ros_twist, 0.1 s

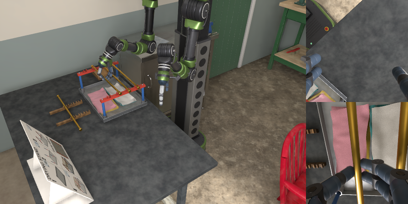R 514 -104 975, 13 0 -99, -99 0 -13, 6, tips 0 -11 145, 12 13 147, -12 12 147. L 404 374 1078, 0 0 -100, 71 71 0, 113, tips 0 66 146, 12 -64 146, -12 -64 147. Base. Camera 1105 1302 1918, -45 -66 -61, -82 57 0

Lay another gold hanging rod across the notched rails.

right_twist: {linear: {x: 0.003, y: -0.001, z: -0.015}, angular: {x: 0.00, y: 0.00, z: 0.00}}
right_gripper: {position: 0.000}
right_thumb: {thumb_x: 0.000, thumb_y: 0.000, thumb_z: 0.000}
right_index: {index_x: 0.000, index_y: 0.000, index_z: 0.000}
right_middle: {middle_x: 0.000, middle_y: 0.000, middle_z: 0.000}
left_twist: {linear: {x: 0.000, y: 0.000, z: 0.000}, angular: {x: 0.00, y: 0.00, z: 0.00}}
left_gripper: {position: 0.113}
left_thumb: {thumb_x: 0.000, thumb_y: 0.000, thumb_z: 0.000}
left_index: {index_x: 0.000, index_y: 0.000, index_z: 0.000}
left_middle: {middle_x: 0.000, middle_y: 0.000, middle_z: 0.000}
cmd_vel: {linear: {x: 0.000, y: 0.000}, angular: {z: 0.00}}
